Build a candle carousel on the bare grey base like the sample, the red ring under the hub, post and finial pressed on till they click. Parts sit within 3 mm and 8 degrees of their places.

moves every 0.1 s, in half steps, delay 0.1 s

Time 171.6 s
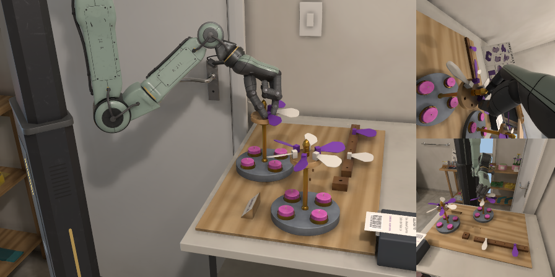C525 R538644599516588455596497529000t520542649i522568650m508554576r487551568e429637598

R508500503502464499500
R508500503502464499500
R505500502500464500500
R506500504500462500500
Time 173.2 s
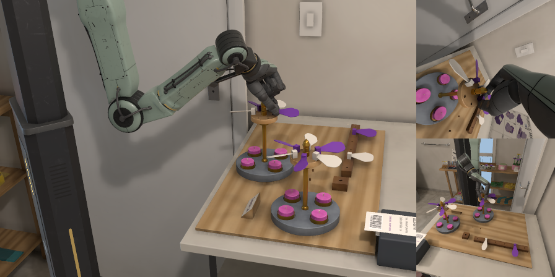C525 R543644605548588492520498598000t521542649i522568650m508554576r487551568e442637596

hold
R504500499502500510500t501508498i501493498
R508500499502500516500t500503499i500498499
R506502500501500513500t500499500i500501500
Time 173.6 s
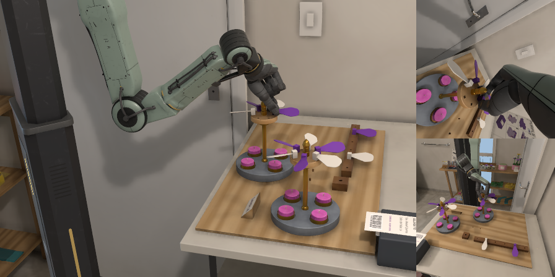C525 R543644605544590495518497598000t521542649i522569650m508554576r487551568e445636596

hold
R500500500t500499500
Rt500499500i500501500
Rt500497500i499503500
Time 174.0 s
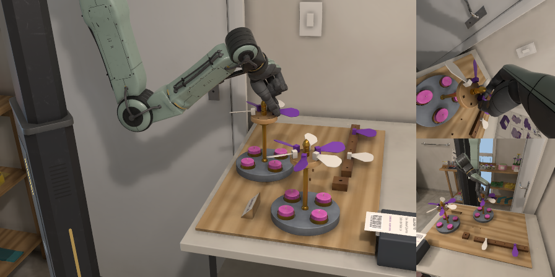C525 R544644605540591495518498598002t520541649i522570651m508554576r487551568e449636595

Rt500497500i499504500
Rt500498500m500500502r500499502
R500498500i500501500m500498505r500499506
R500486500m500497507r500497508
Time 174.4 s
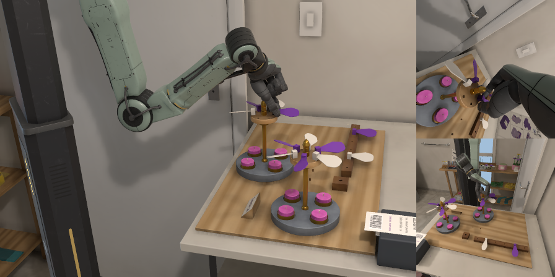C525 R544644605540591495518498598007t520538649i521574651m508554577r487551569e449636595

R504472500t500501500m500499508r500498508
R526468501501502502500t499501500r500499506
R549472500501504504500m499501505
R577484500500506506500
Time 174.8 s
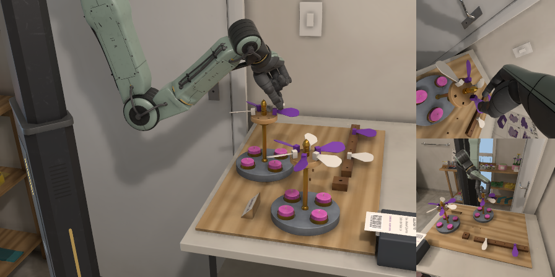C525 R547638605540592495519498598005t520539649i522574651m508552586r487548578e454635594

R594498500500508506500m500500503r500500501
R597512501500508506500i499500500
R594526500500508504500
R584546500499506503500
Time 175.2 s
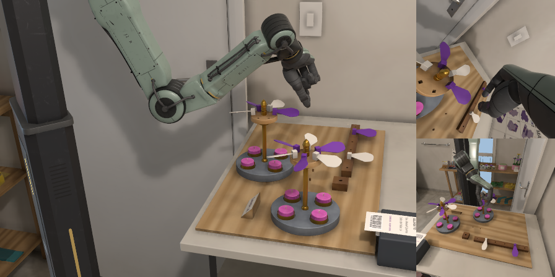C525 R567639605534594493524499597005t519539649i521574651m508552589r487548580e471629592

R573562500501506502500
R565572501501506502500
R562578499501506502500
R559580498501506502500
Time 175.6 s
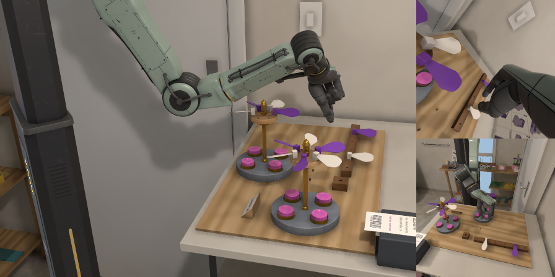C525 R581651605531595492528499596005t519539649i521574651m508552589r487548580e480625591

R558580499501504502500
R552574501500504500500
R543566500500504500500
R525548499
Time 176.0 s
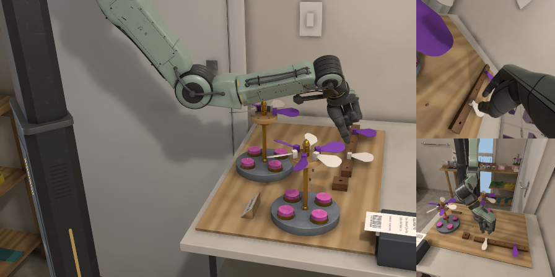C525 R595670605527596491532500595005t519539649i521574651m508552589r487548580e489620591

R508530499
hold
R497504499
hold
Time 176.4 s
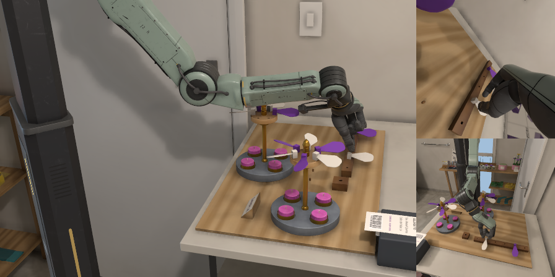C525 R598675605527596491532500595005t519539649i521574651m508552589r487548580e492618591

hold
hold
hold
R498512501t500499500
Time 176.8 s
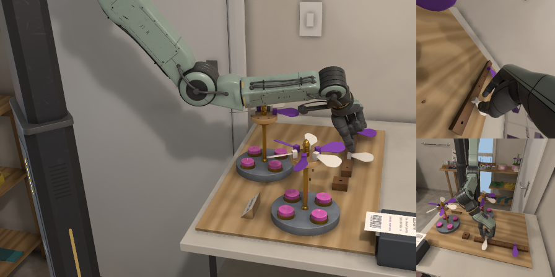C525 R598675605528596491532500595005t519539649i521574651m508552589r487548580e491618591

R498524501t500497500i500502500
R500528500
R500524500
R500516500
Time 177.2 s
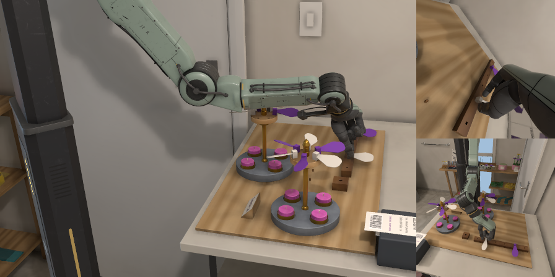C525 R597679605528596491532500595008t519537649i521575651m508552590r487548580e491618591

hold
hold
hold
Rt500504500i500497500
R500502500t500507500i500494500
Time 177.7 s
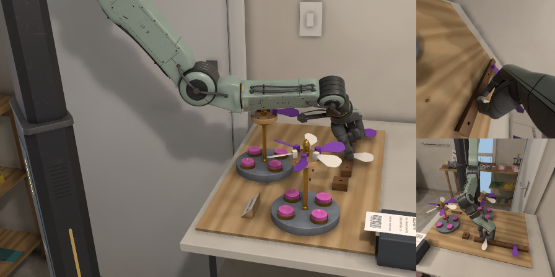C525 R597681605528596491532500595009t519536649i521576651m508552590r487548580e491618591

Ri501493500
Rt500506500i501493500
Rt500501499i500496499
Rt501505498i501495498m500500499r500500499
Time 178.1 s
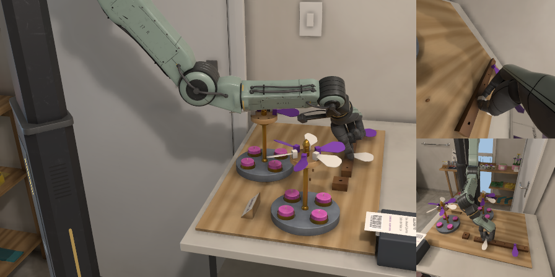C525 R597682605528596491532500595000t519542649i521570651m508552590r487548580e491618591

R500498500t501509497i502492497m500500497r500500497
R500482500t501512496i502490496m500500496r500500496
R497464499500502500500t501511497m500500496
R488440492498506501500m500500496r500500497
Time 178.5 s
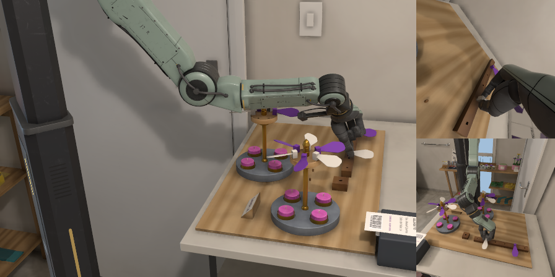C525 R597679605528596491532500595000t519543648i522569650m508552586r487548576e491618591

R476422482498510501500m500500496r500500497
R461424470499516498500m500500496r500500497
R450438459499522498500m500500496r500501497
R440444455500526500500m500500496r500501497
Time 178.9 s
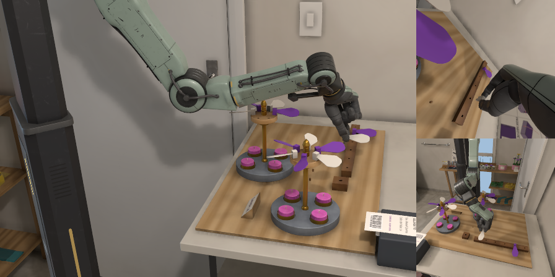C525 R592665601528595488540500592000t519543648i522569650m508552582r487549573e485622591

R434444453500530500500
R428444457500534500500m500501497r500501497
R421446468498536501500
R416450483498536501500
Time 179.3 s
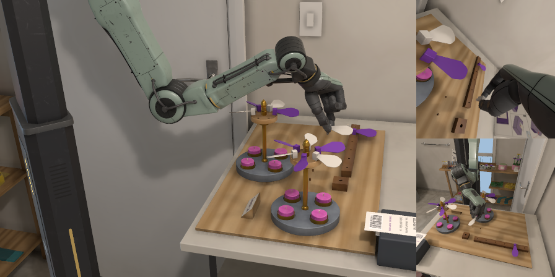C525 R576651590525595481562499579000t519543648i522569650m508553577r487550569e471629590

R412456500498536501500t502510497i501490497m500501499r500502499
R408460517498538501500
R405466533498540501500
R407472543498538501500
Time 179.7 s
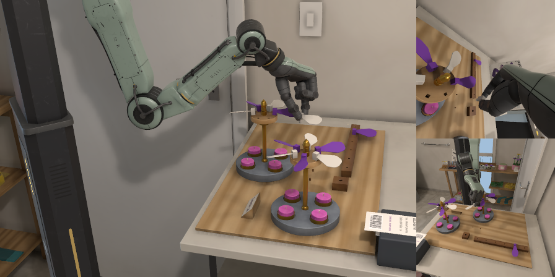C525 R556641591520595474581499558000t519543648i522569650m508554576r487552568e456634595

R413478547498534501500
R433488537498526501500
R461506522498516501500
R485516510
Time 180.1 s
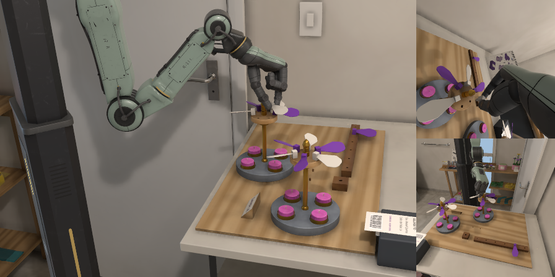C525 R540637598514594470592499540000t519543648i522569650m508554576r487552568e440637599

hold
hold
R500500500
hold
hold
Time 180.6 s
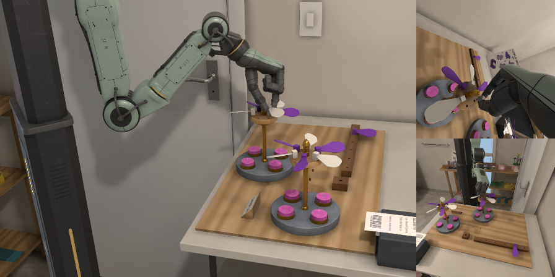C525 R538639600513594469593500537000t519543648i522569650m508554576r487552568e437637599

R500500500501506497500
R499502498502510495500
R497504499503512492500
R497504497503512490500
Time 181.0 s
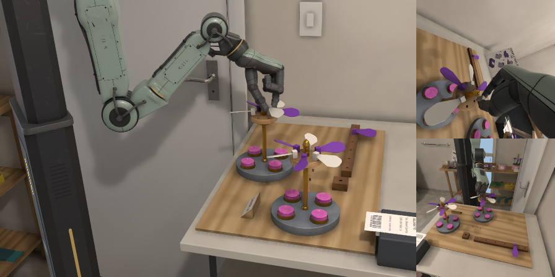C525 R538639599513594469594498535000t519543648i522569650m508554576r487552568e435637599

R497508499503508492500
R498514501
R500518500500502500500
R500518500
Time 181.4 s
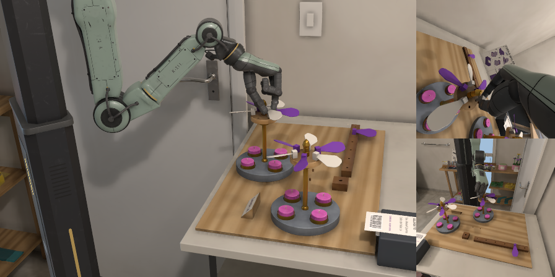C525 R538641599516594470596492528000t519543648i522569650m508554576r487552568e430637599

R500512500
hold
hold
R503498501500494500500
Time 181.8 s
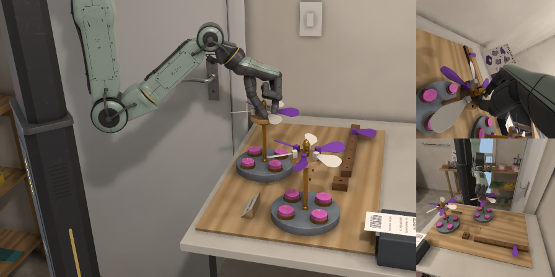C525 R538644599516594470596493527000t519543648i522569650m508554576r487552568e429637599

R503498501500486500500
R504500500500478500500
R505500502500470500500
R506500504500468500500
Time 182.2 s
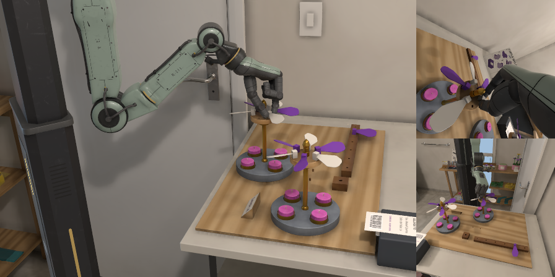C525 R538644599519594472593493536000t519543648i522569650m508554576r487552568e429637599

R505500502500468500500
R505500502502476499500
R505500502502484499500
R503500501500492500500
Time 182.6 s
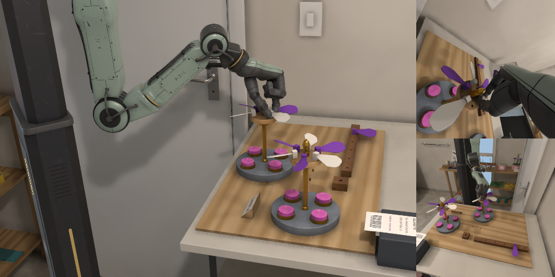C525 R540644600525594477582492556000t519543648i522569650m508554576r487552568e431637599

hold
hold
R501500497507500506500t501505499i501495499
R504500494513500510500t500499500i500499500
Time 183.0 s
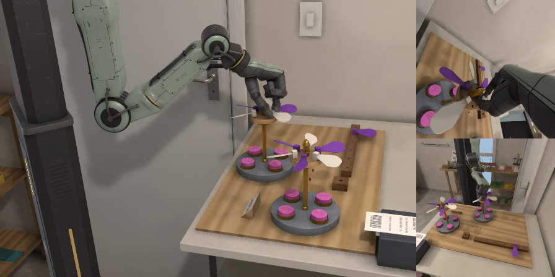C525 R540644600526594478580492559000t519543648i522569650m508554576r487552568e432637599

R504500494510500509500i500501500
hold
Rt501500500i500501500
Rt500499500i499501500
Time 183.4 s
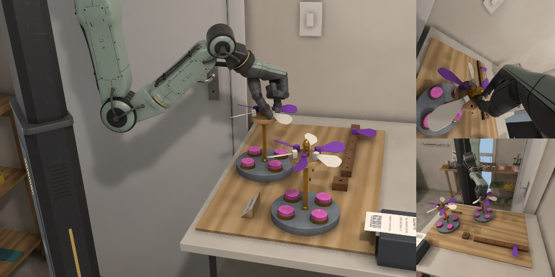C525 R541644600520597484581493559002t519541649i522570650m508554576r487552568e437637598

Rt500497500i499503500
hold
Rt500499500m500500502r500499503
R500492500m500498508r500498506
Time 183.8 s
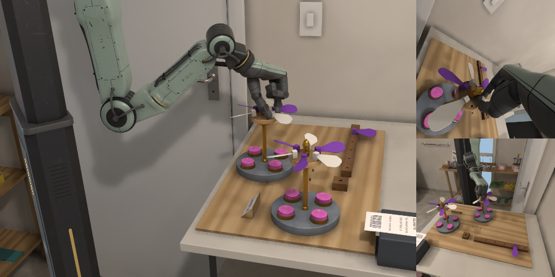C525 R541644600520597484581493559005t519539649i521573651m508554576r487552568e437637598

R498478501m500499505r500499506
R513470506498496501500m500499508r500499506
R540470514498492501500m500500506r500499505
R567482523498486501500m499500506r500498505
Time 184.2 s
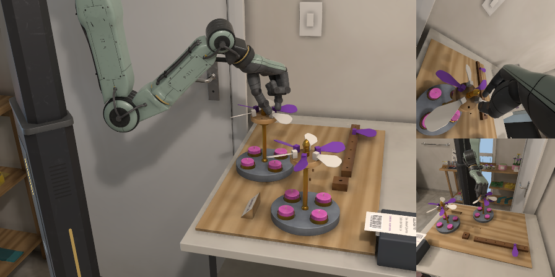C525 R541640600521596483580493560005t519539649i521574651m508553582r487550575e440637598

R587494531498482501500
R595502534498480501500m500500502
R595506536498480501500
R592512539497480499500m500500501
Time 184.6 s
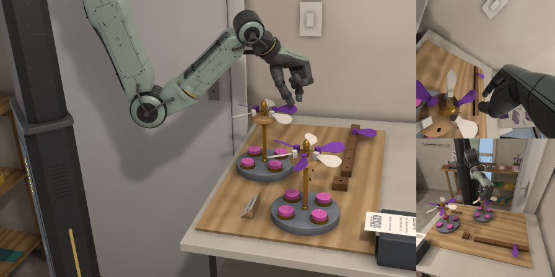C525 R559638607522596484572495569005t519539649i521574651m508553588r487548579e459634597

R589520542499480498500
R586532546499478498500
R582540550497480499500
R572548553497482499500
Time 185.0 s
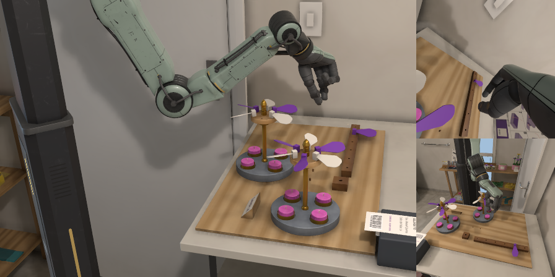C525 R579642616523596486560497580005t519539649i521574651m508553589r487548579e476627598

R564556554499482498500
R559562557499482496500
R556566555499484496500
R551564553499484498500
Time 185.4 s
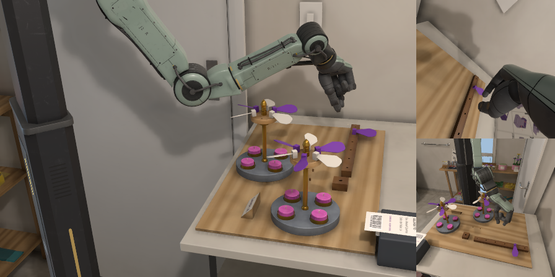C525 R593652626524596487550499587005t519539649i521574651m508553589r487548579e487621602

R547560550499486498500
R544556547501488497500
R538550543501488497500
R535546536499488496500
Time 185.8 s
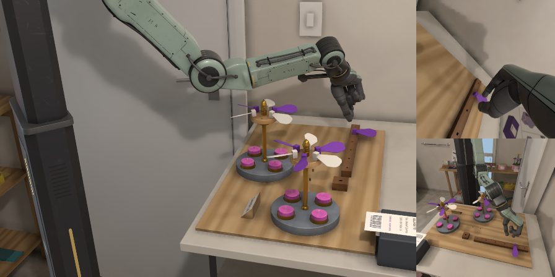C525 R605667639526596489539500592005t519539649i521574651m508553589r487548579e498613606

R525534527
R515522516501496497500
R505510509
hold
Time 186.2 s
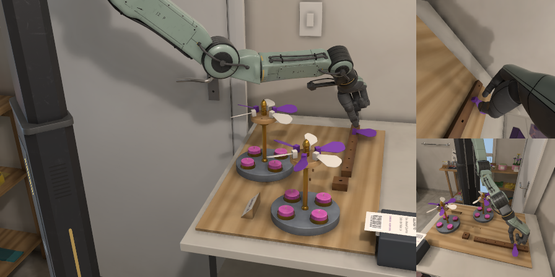C525 R611675646527596490533500594005t519539649i521574651m508553589r487548579e506606609

R499500498500500500500
R499502498
hold
hold
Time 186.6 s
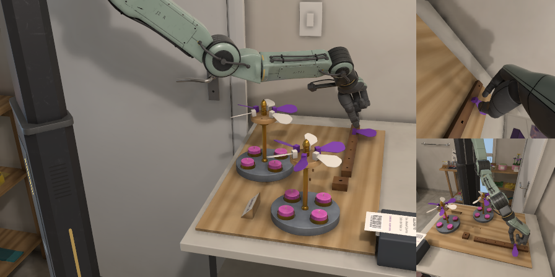C525 R611675646528596490533500594005t519539649i521574651m508553589r487548579e506605609

hold
R500512500
R500524500t500497500i500502500
R501528502
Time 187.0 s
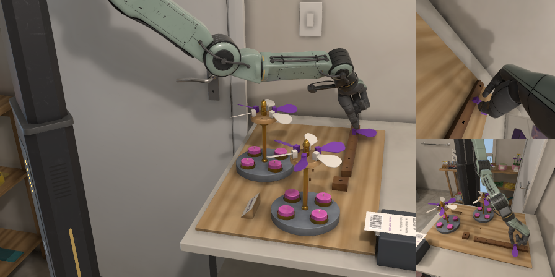C525 R611677646527596490533500594005t519539649i521574651m508553589r487548579e506605609

R501526502
R501514502
hold
hold
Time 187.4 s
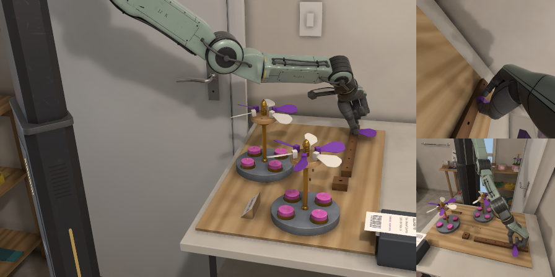C525 R612681646528596490533500594009t519536649i521575651m508553589r487548579e508603610

R497500499
hold
hold
R502500499t500502500i500497500
R500502500t500506500i500493500
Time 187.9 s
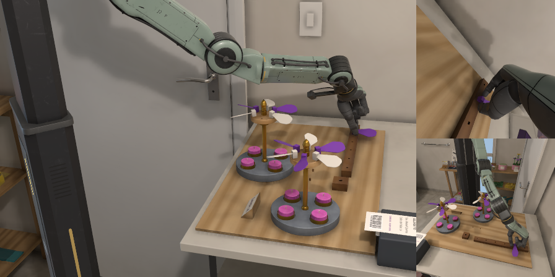C525 R611681646528596490533500594009t519536649i521575651m508553589r487548579e508604610

Ri501493500
Rt500505500i501493500
Rt500502500
Rt501503499i501494498
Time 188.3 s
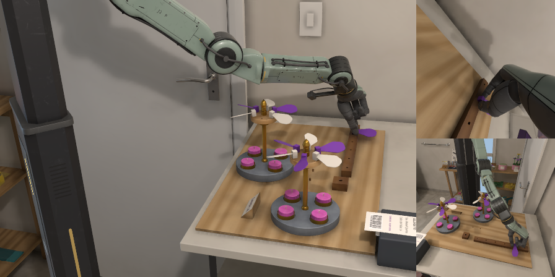C525 R611682646528596490533500594001t519541649i522570651m508553589r487548579e508604610

R500498500t501508497i501491496m500500497r500500497
R500484500t501511496i502489495m500500496r500500496
R499466498
R495452487500504500500t501510497i502490497m500500496r500500497
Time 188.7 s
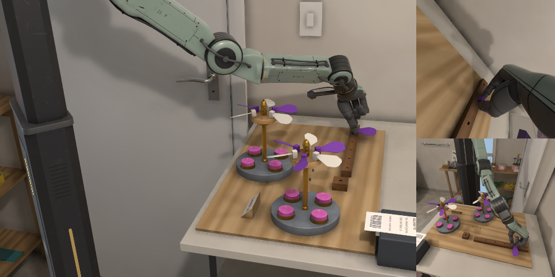C525 R611680646528596490533500594000t519541648i522568650m508553587r487548577e507604609

R488446475500510500500m500500496r500500497
R483446462500516500500m500500496r500500497
R479450450500524500500m500500496r500501497
R475454441500528500500m500500496r500501497
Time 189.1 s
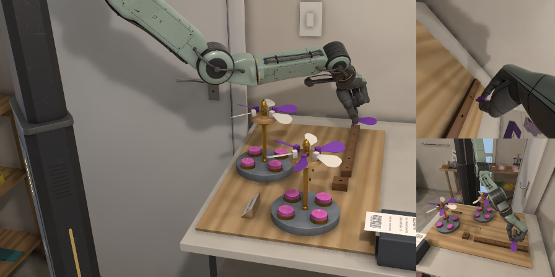C525 R610670642528595489538500593000t519542648i522568650m508553583r487548574e500611607

R469450431498530501500
R466444423498534501500t502509498m500500497r500501497
R465442417498538501500
R465442417498538501500m500501498r500501498
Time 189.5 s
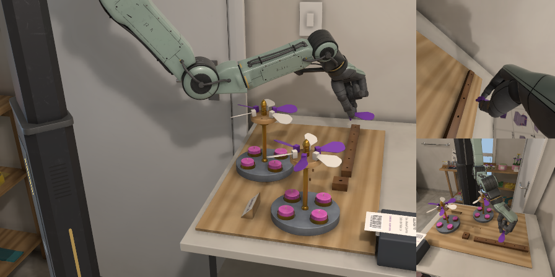C525 R602657626525595482559500580000t519542648i522568650m508553578r487550570e490619603

R465440417498538501500
R465440417498538501500
R464442419498538501500
R458446426498538501500
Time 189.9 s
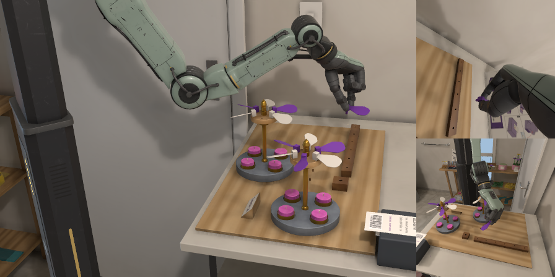C525 R594644607519595476580499560000t519542648i522568650m508554576r487551568e484623599

R446460448498538501500
R430476476496538501500
R419488495496538501500
R412494504496538501500
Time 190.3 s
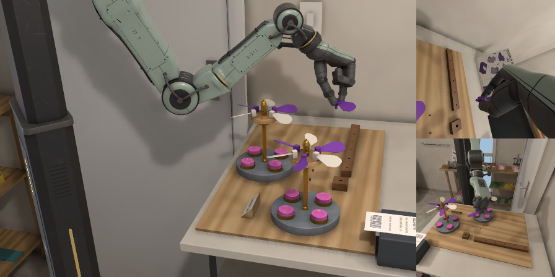C525 R582635596512595471593499535000t519542648i522568650m508554576r487551568e477627598

R409496508496538501500t503510497r500501499
R409496508498538501500
R409498508499538503500
R409498508499538503500
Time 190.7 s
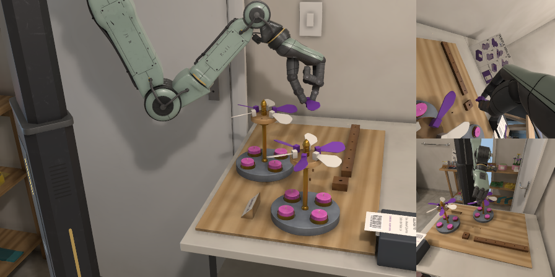C525 R564634597505595468599499511000t519542648i522568650m508554576r487551567e463632602

R409498510497538503500
R411500509497538503500
R425514506499532503500
R442530505499526503500
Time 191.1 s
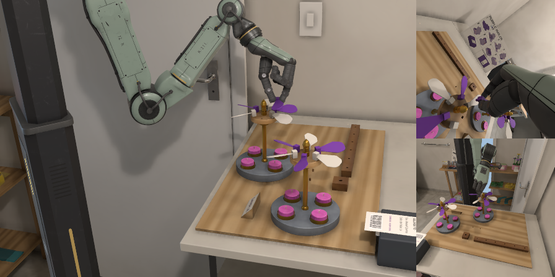C525 R541633598494594467598499479000t520542648i522568650m508554576r487552567e452635604

R467530502
R490522502499504503500
R500512500
hold
